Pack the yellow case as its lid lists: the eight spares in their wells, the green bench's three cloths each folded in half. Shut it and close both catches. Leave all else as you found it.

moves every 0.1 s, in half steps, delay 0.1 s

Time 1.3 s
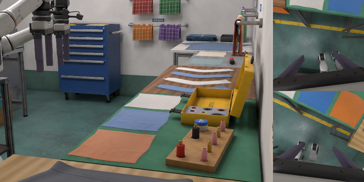C514 R416567602500600500503500400128e388533541 L414574682500600500504500400128e381535743

B515501571
B514501565
B512501558
B510500549
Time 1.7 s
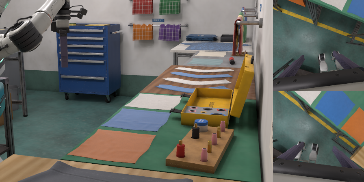C514 R428567624500600500523500403128e412533559 L410574702500600500524500403128e365535756

R499500498 L499500498 B508500539
L500500497 B506500528
B504500516
R500500497 L502500499 B503500505
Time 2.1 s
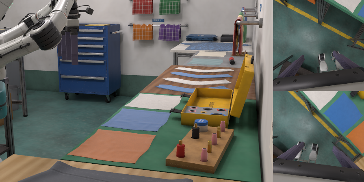C514 R431567635500600500532500405128e422533568 L406574711500600500533500405128e357535760

B508500500
L502500499 B518500499
B529500500
B539500500
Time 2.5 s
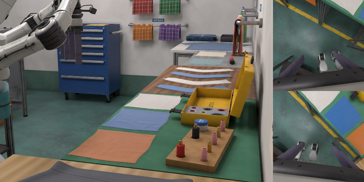C514 R438567637500600500532500405128e429533570 L413574713500600500533500405128e365535762

B547500500
B554500500
B560500500
B564500500
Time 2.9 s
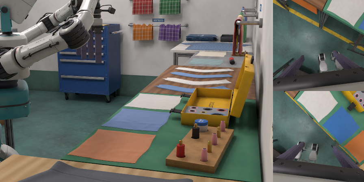C514 R460567644500600500532500405128e451533578 L435574720500600500533500405128e386535770

B566500500
B566500500
B565500500
B562500500
